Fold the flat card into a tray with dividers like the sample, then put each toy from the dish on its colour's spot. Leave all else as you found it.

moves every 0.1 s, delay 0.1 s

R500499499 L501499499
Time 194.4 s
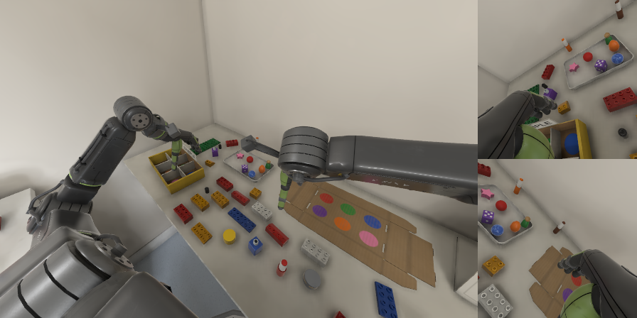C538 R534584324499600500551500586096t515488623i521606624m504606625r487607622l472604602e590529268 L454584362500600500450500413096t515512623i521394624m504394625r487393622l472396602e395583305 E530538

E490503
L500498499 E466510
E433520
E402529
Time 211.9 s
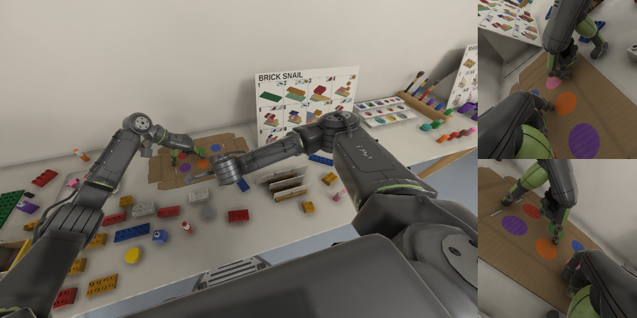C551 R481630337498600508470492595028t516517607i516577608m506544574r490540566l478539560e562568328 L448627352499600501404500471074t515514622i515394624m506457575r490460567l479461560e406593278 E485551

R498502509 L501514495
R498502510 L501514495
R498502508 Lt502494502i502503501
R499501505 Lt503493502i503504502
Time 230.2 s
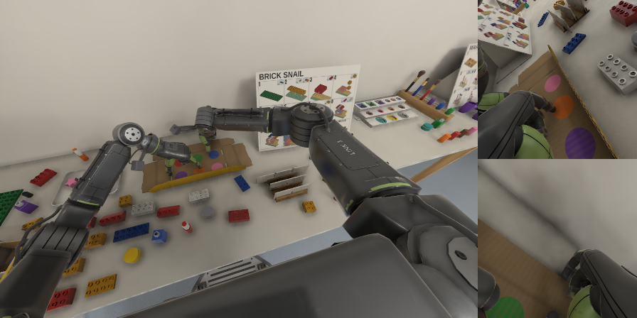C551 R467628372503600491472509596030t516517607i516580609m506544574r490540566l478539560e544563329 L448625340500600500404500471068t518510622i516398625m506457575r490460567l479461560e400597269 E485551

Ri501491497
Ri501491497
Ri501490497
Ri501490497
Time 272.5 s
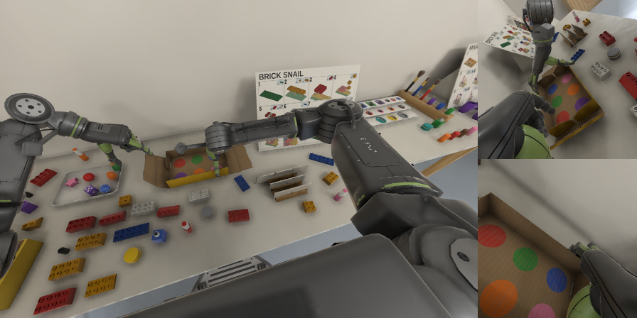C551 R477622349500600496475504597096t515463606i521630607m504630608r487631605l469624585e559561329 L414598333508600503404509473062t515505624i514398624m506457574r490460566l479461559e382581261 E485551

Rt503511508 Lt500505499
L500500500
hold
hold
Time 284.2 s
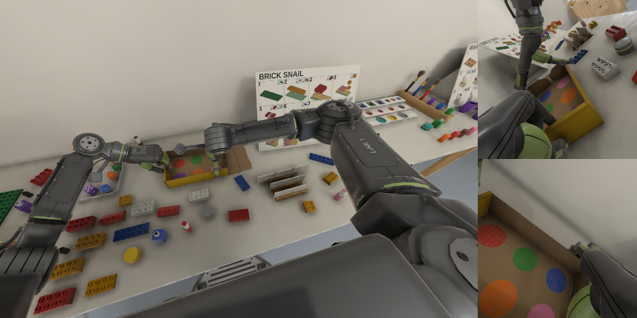C551 R477622348500600497475503597096t515463606i521629607m504630608r487631605l469624585e559561329 L432622336527596508408528474000t516461623i516445625m507455563r490457556l478458551e391597258 E485551

L501512500499500501500t501490497i502509497
L502514500499500503500t500491497
L502514501498500504500t500492497
L503514501497500505500t500493498i501511496
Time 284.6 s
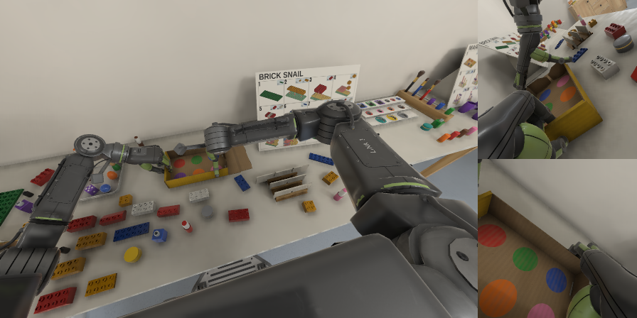C551 R477622349500600497475503597096t515463606i521630607m504630608r487631605l469624585e559561330 L432623337526596509407527474000t516459622i517443625m507455563r490457556l478458551e391597258 E485551

L503515500497500504500
Ri500495504 L503515500497500503500
hold
hold
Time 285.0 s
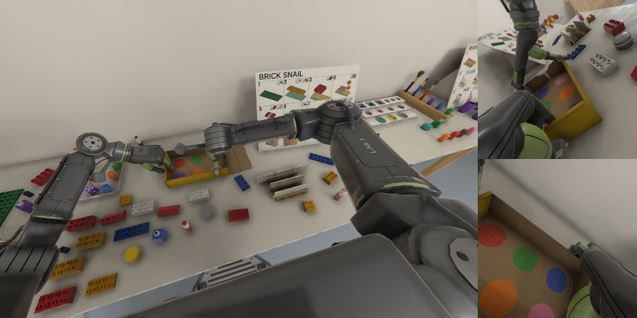C551 R477622349500600497475503597096t515463606i521630607m504630608r487631605l469624585e559562330 L432623337522597508406523473000t516460623i517443625m507455562r490457556l478458551e390597259 E485551

hold
L502508500498501500500t500494498i501509497
L501503500t500495499i501507498
L501501501499500500500t500496499i500506498
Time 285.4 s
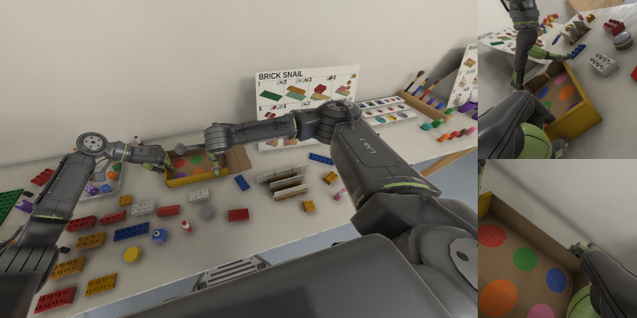C551 R477622349500600497475503597096t515463606i521630607m504630608r487631605l469624585e559561330 L432623337522597507406523473000t516460623i516444625m507455562r490457556l478458551e390597259 E485551

Rt500507505i501496503m500496503r500496503l501498502 L502500501t500497499i500504498
R504516500t500505504m500499501r500493506l502496504 L504499501t500498499i500501499
R504513500t500504503i500497502r500496504l501498503 L506498502t500499499i500499500
R504508500t500501501i500499501m500501499r500501500l499502497 L506496502499501502500t501501499i500496500
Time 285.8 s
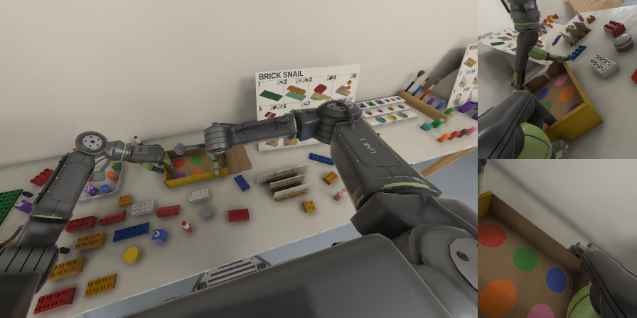C551 R477622349500600497475503597096t515463606i521630607m504629610r488629606l471620589e559561329 L432622336522597507406523473000t515463624i516444624m507455563r490457556l478458551e391596258 E485551

R504503500t499500500i500501500m500501499r500503497l498505494 L505493502499501504500t500498499i500497501
R504493500t499500500e501496500 L505488501498500507500t500499499i499496500
R503482500t499500500e502489501 L505483500497500509500t500503500i499493501m500500502r500501502l500501501
R502475499i500499500e501487501 L504478499497500511500t500507500i499493500m500503504r500500504l501502505
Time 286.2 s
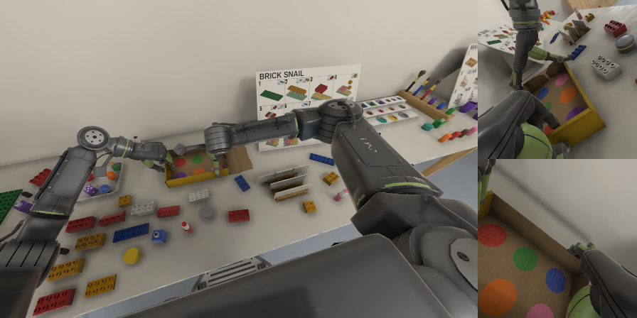C551 R478620348501600499475501597096t515463606i521631607m504630608r487631605l470623585e560560328 L434619336516599505405517473003t515466623i516441625m507455563r490457556l478458551e391594260 E485551

R501475498l500502498e501487501 L502477499497500511500t500507501m500501504r500501505l501501503
R501484498l500501499 L501484499498500507500t500505501i500497500m500501507r500501503l501502505
R501494499l500501499 L501494499r500503504l501501504
Lm499500505
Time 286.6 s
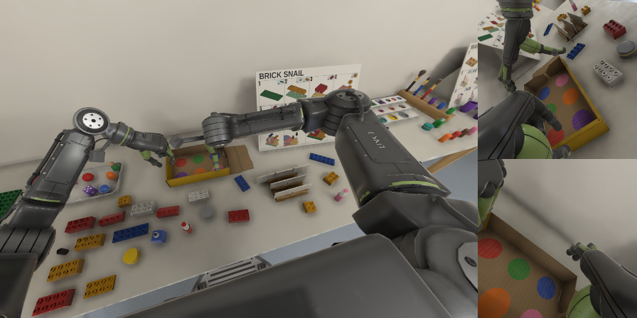C551 R478611348500600502475498597096t515463606i521630607m504630608r487631604l469625583e560555329 L434611336502600501404502473012t515472624i515434625m507457568r490458561l478460555e390588265 E485551

Lr500501504l500500502
L501500499m500500502r500500502l500500502
Lm500500502r500500502
R501499499 L501500498r500500501
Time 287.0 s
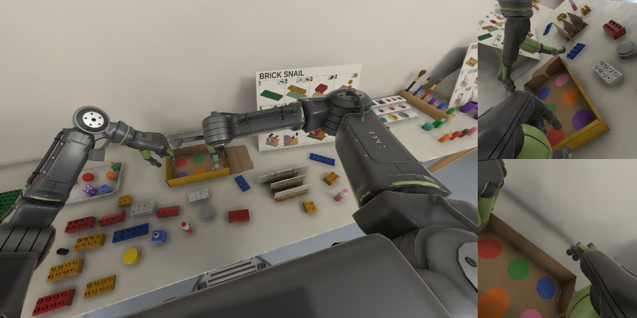C551 R478611348500600502475498597096t515463606i521630607m504630608r487631604l469625583e560555329 L434611336502600500404502473014t515473624i516433625m506457573r490460565l479461559e390588265 E485551

R501498499 L502500498
Ri500499500
R501499499 L501499499
hold
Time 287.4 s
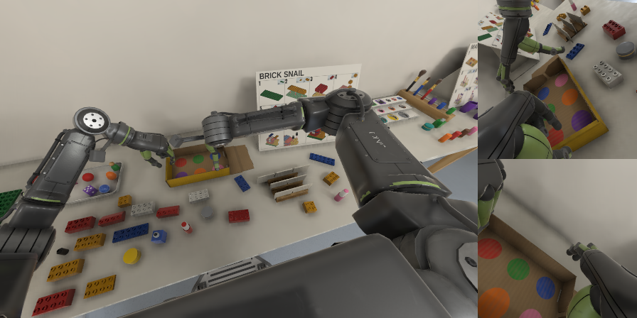C551 R478611348500600502475498597096t515463606i521629607m504630608r487631604l469625583e560555329 L435611336502600500404502473014t515473624i516433625m506457574r490460566l479461560e390588265 E485551

hold
Lt500501500i499498501m500500501
Lt499509501i500488502m499499511r500501505l500501501
Lt499523502i501479502m499490532r499499525l502503513
Lt500531500i504471500m498462547r497474550l499491538
Lt501529497i505474497m499440538r497442550l493458547
Lt501519496i503483496m499447519r498441530l491438530
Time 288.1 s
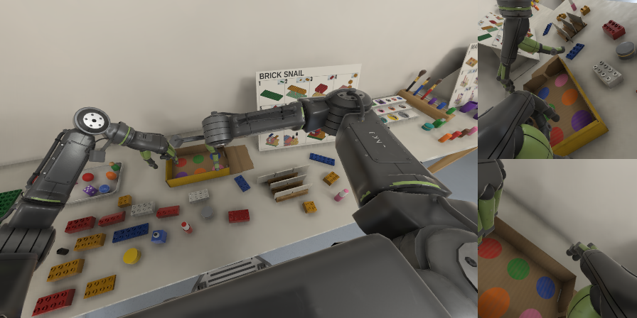C551 R478611348500600502475498597096t515463606i521629607m504630608r487631604l469625583e560555329 L434611336502600500404502473049t514493627i517411628m505448606r489459592l480464575e390588265 E485551

Li503493498m499473504r500456506l494445506
Lt500504499m500490499l499474495
Li501496499m500496500r500491499l501489495
Ll500495497
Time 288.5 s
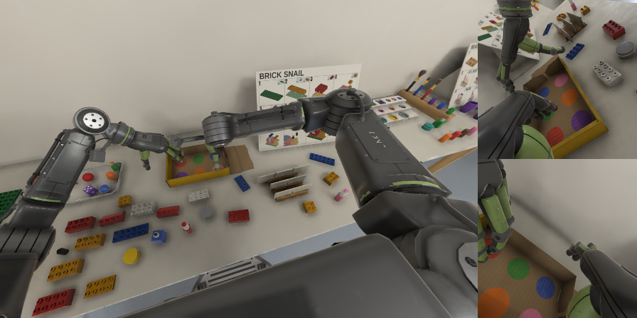C551 R478611348500600502475498597096t515463606i521629607m504630608r487631604l469625583e560555329 L434611336502600500404502473096t515512623i521396625m504397626r488397622l472401605e390588265 E485551

Lm500499500
hold
Rt500502502i499498503m500496502r500499500
Rt501507507i498492508m500469507r500485507l500496505
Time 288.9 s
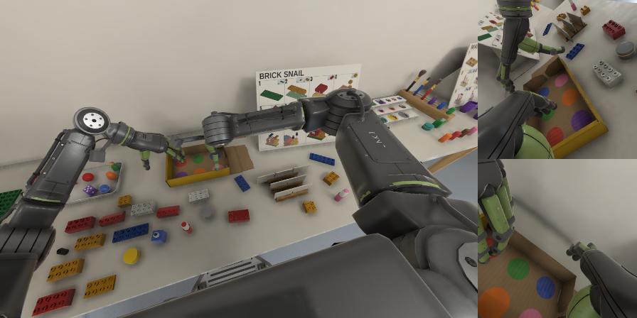C551 R478611348500600502475498597096t515463606i521629607m504630608r487631604l469625583e560555329 L434611336502600500404502473096t515512623i521395624m504394625r487393622l472396602e390588265 E485551

Rt501515512i496484513m500433495r500441507l502472520
Rt498519514i495481513m502425473r502416479l507431514
Rt501517510i497483509m503446460r502429460l509420481
Rt502511506r503466456l507444459
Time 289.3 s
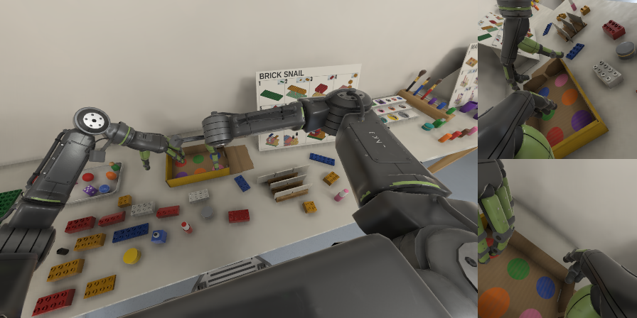C551 R478611348500600502475498597096t515476617i517616619m504567605r487574611l472595604e560555329 L434611336502600500404502473096t515512623i521395624m504394625r487393622l472396602e390588265 E485551

Rt501506502m501492488l503481464
Rm500498496l500498483
Rl501500495
Rr500500499l501499497
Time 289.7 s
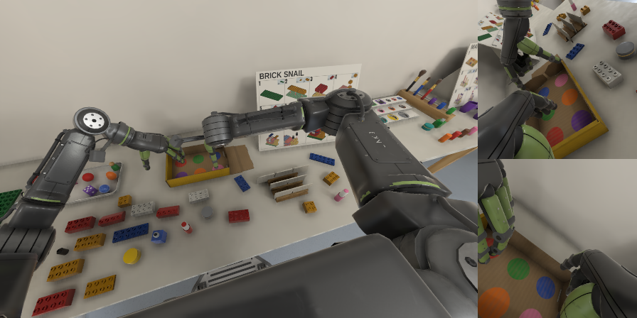C551 R478611348500600502475498597072t516487623i516605623m506543576r490540567l478539563e560555329 L434611336502600500404502473096t515512623i521395624m504394625r487393622l472396602e390588265 E485551

Rl501500498
hold
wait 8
R503497500499493500500t499515502i499483500 L502500499t500483502i500511501m500512500r500512500l501508505
R506495501499485500500i499481496 L503502500500500501500
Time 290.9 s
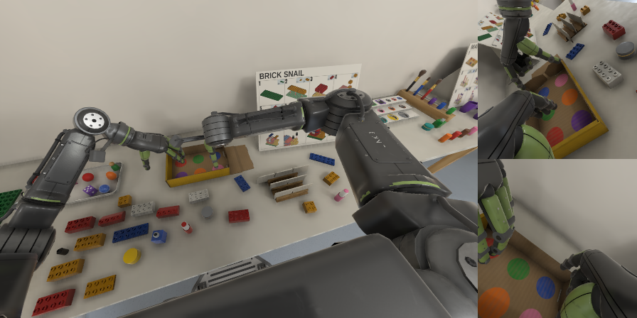C551 R478611348500600502475498597071t515488623i516605623m506543574r490540566l479539559e560555329 L434611336502600500404502473096t515512623i521395624m504394625r487393622l472396602e390588265 E485551

R510495502500481501500t500513501i500483492 L504503500500500502500t500485501i500513500m500512500r500511500
R512496502500481501500i501487484 L504502501500501502500t500491500i500511500m500512500r500511500l500506503
R514497502501482501500i500496492 L504503501499501502500t500497500i500502500m500502500r500507500l500507503
R515497502501482502500t500499497i501496492 L504504500499500502500t500485499i500508500m500506499r500507500l500508503
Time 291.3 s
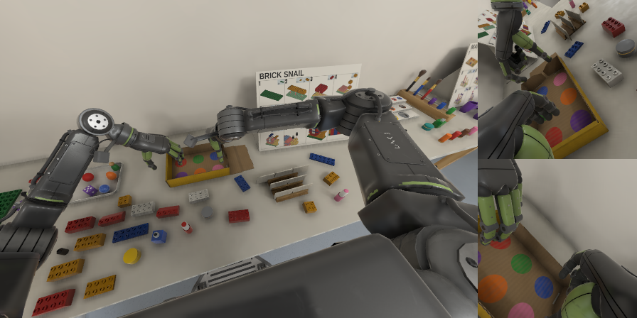C551 R481610348499600501451499587043t515505626i515582615m506543574r490540566l479539559e570554327 L435612336500600500404500473070t515495625i521410625m504409625r487407622l472404607e391589266 E485551

R516498502500482502500t500505494i500498497 L504504500500500502500t500497500i500501500m500501500l500505501
R518497503501482501500t501511486e527495490 L504504500500500502500t500488499i500508500m500505500l500503500
R519497504501482501500t501512485i499500500e524492490 L504504501500501502500t500506500i501500500m500502500
R519497504501481501500t500509497i501495499m500500499r500500499 L504505501500501502500i500500499m500502500
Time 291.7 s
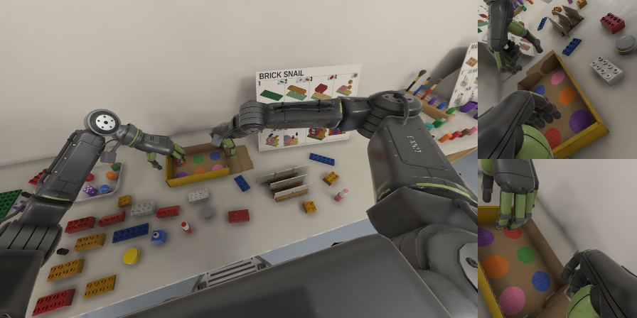C551 R488609350497600501429497571036t516510619i516578608m506543574r490540566l479539559e582553323 L437615336497600499404497474057t515486624i521415626m504413625r487414622l472413609e392589267 E485551

R519498503501481501500t499495503i500499500m500501500r500500499 L504505501499500502500i500498500
R519497503501482501500t499500496r500501500 L503503500
R519498504501482501500t499503496i500497499m500500499r500500499l500500499 L503503500500500502500
R519499503501481501500t500500495i500501500m500499500r500500501l500500501 L503503500500501502500
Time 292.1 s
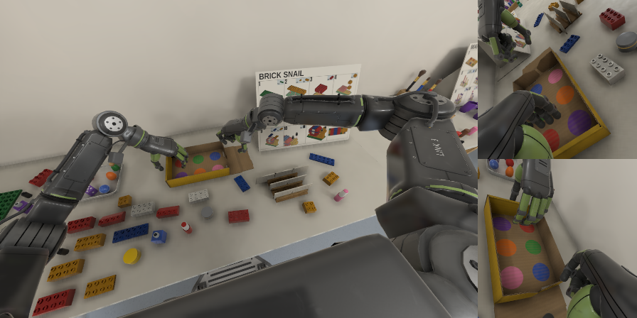C551 R496608351495600501413495548031t516514614i516576608m506544574r490540566l479539559e592551318 L438617337495600498404494474061t515491624i521415625m504415625r487414622l472413609e393589268 E485551

R519501503501481500500t499500500i500498499m500500499r500499500l501500500 L503503500500501502500
R518503503501482500500t501499497i500503501m500500501r500500501l500500501 L502502500
R515507502501482501500 L502502500500500501500
R513510502501481501500 L502503500499500502500
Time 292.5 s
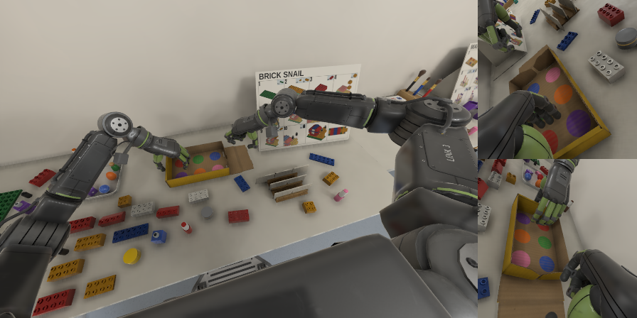C551 R504609353494600500403494522028t515516609i516575607m506543574r490540566l479539560e597553315 L439619337492600498403492475061t515491624i521415626m504415625r487414622l472413609e394590269 E485551

R509512501501481501500 L503505500
R505513501501481501500 L503508500
R503513500501481500500 L503510500
R502512499501483500500 L502511499
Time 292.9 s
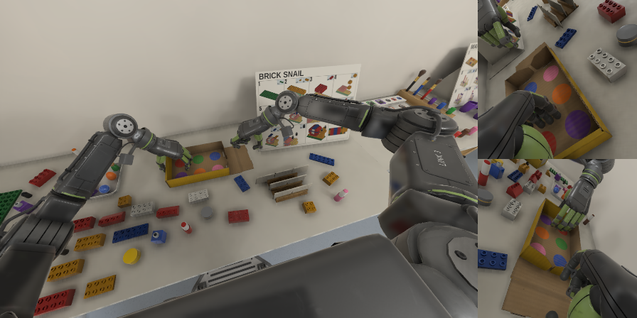C551 R509614354492600499401491494029t516516607i516577608m506543575r490540566l478539560e595559315 L440622338490599497404489475061t515491624i521415626m504415625r487414622l472413609e395590270 E485551

R501510499501489500500 L501510499
R501509500 L500513498
R501508500500499500500e498502501 L500513498i500498500
R500506501e499499501 L499513498t500498500i500497500m500497500
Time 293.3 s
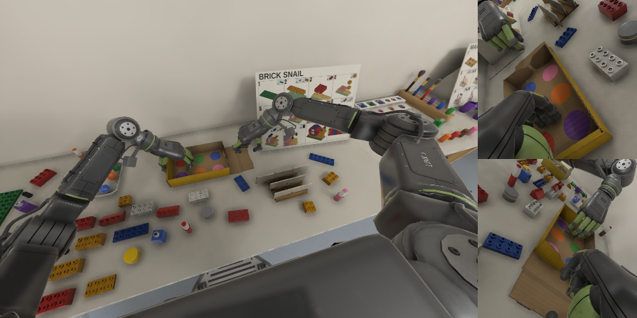C551 R509619354491600498403491477029t516516607i516577608m506543575r490540566l478539560e592563317 L441623339492600498403492475061t515493624i521417625m504417625r487414622l472413609e396592270 E485551

R499503501 Lt500497500i500496501m500497501
Li499495501m500496501
R500500500 Lt500496500
Li499494501m499495501
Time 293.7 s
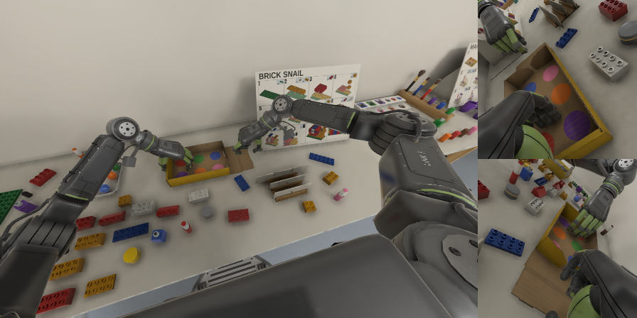C551 R510621354491600498403491477029t516516607i516577608m506543575r490540566l478539560e592563318 L441623339493600499403493475061t515493624i521418625m504417625r487414622l472413609e396592270 E485551

Lt500496500
Li499493501
Lt500496500m500495501
R499500501
Lt500496500i500492500
hold
